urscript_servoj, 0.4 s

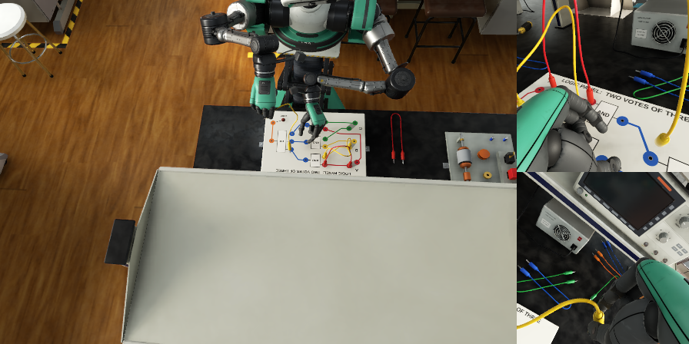R joints 132 22 -81 68 83 -91 42, 612 -62 383, 0 -1 -100, 100 9 0, 2, tips 14 33 125, 16 55 126, 7 44 64, -10 43 57, -21 42 51. L joints 87 35 -83 126 24 -104 140, 523 47 91, 48 -32 -82, -65 -75 -9, 19, tips 15 -24 125, 15 -70 125, 7 -44 74, -10 -40 66, -22 -39 59. Torso joints 168. Base. Camera 1227 91 1396, -37 -14 -92, -17 98 -8
servoj([2.3036, 0.3761, -1.4096, 1.1952, 1.4454, -1.5904, 0.7320]) # right
rq_move(249) # right
set_thumb([0.014, 0.033, 0.125]) # right
set_index([0.016, 0.055, 0.126]) # right
set_middle([0.007, 0.044, 0.064]) # right
set_ring([-0.010, 0.043, 0.057]) # right
set_little([-0.021, 0.042, 0.051]) # right
servoj([1.5137, 0.6170, -1.4571, 2.1993, 0.4232, -1.8177, 2.4349]) # left
rq_move(206) # left
set_thumb([0.015, -0.024, 0.125]) # left
set_index([0.015, -0.070, 0.125]) # left
set_middle([0.007, -0.044, 0.074]) # left
set_ring([-0.010, -0.040, 0.066]) # left
set_little([-0.022, -0.039, 0.059]) # left
set_torso([0.168])
set_base([0.000, 0.000, 0.0000])

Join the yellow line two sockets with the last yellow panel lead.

servoj([2.2770, 0.4030, -1.4182, 1.2520, 1.4345, -1.5706, 0.7610]) # right
rq_move(255) # right
set_thumb([0.016, 0.042, 0.122]) # right
set_index([0.017, 0.047, 0.123]) # right
set_middle([0.006, 0.045, 0.063]) # right
servoj([1.5129, 0.5090, -1.5814, 2.1365, 0.2366, -1.8367, 2.5229]) # left
rq_move(205) # left
set_thumb([0.015, -0.023, 0.125]) # left
set_middle([0.006, -0.044, 0.074]) # left
set_ring([-0.010, -0.040, 0.065]) # left
set_little([-0.021, -0.039, 0.059]) # left
